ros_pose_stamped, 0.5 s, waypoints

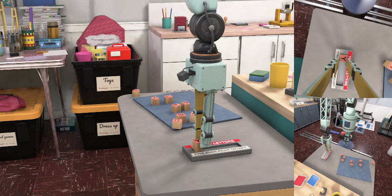R 785 -27 768, 0 0 -100, -11 99 0, 31. Base. Camera 466 -1060 1225, 14 95 -29, 99 -15 -2
pose: {position: {x: 0.7854, y: -0.0272, z: 0.7679}, orientation: {x: 0.054, y: -0.999, z: 0.000, w: 0.002}}
gripper: {position: 0.0307}
base: {forward: 0.0000, left: 0.0000, turn_left: 0.000}

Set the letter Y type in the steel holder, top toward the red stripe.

pose: {position: {x: 0.7842, y: -0.0275, z: 0.7576}, orientation: {x: 0.054, y: -0.999, z: 0.000, w: 0.001}}
gripper: {position: 0.0262}
base: {forward: 0.0000, left: -0.0001, turn_left: 0.000}
